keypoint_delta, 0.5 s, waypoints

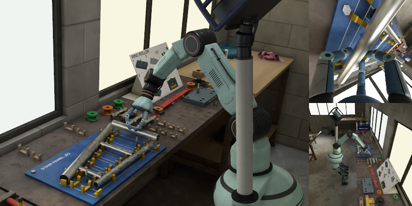R -34 806 1641, -30 80 -52, -41 -60 -69, 30, tips 0 -30 147, 15 13 143, -14 13 143. Base. Camera 1707, 3 38 92, 100 -7 0

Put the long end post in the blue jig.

R503516500487492496501510515t500513495i497494498m504493497 B500500500
